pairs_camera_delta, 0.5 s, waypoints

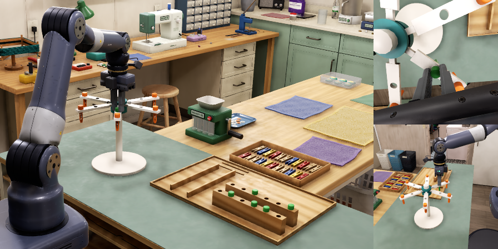R -231 -57 1898, -4 93 36, 86 21 -47, 17. Base. Camera 869, 4 -94 -35

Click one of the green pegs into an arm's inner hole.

position x=+0 y=-1 z=-1 rotation rx=-0.9 ry=+0.2 rz=+0.9 grip=-10 | base forward=+0 left=+0 turn_left=+0.0
